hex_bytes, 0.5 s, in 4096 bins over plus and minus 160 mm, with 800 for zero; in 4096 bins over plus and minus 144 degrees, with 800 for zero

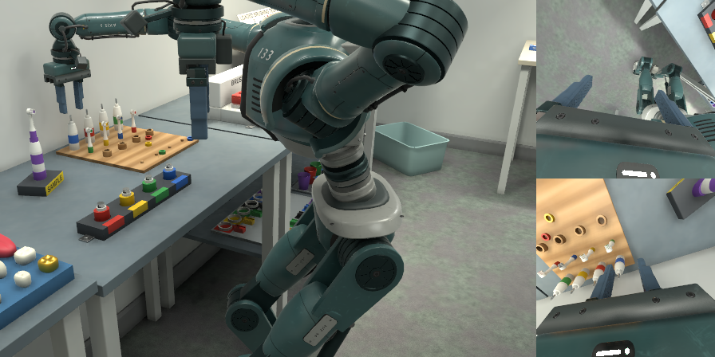R -516 434 1445, -3 100 1, -55 -1 -84, 41. L -92 243 767, 0 100 0, -8 0 100, 110. Base. Camera 1381, 1 40 92, 100 -1 0

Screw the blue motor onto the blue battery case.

64A6C08C58007F97B4A11800800800800800800000800800800
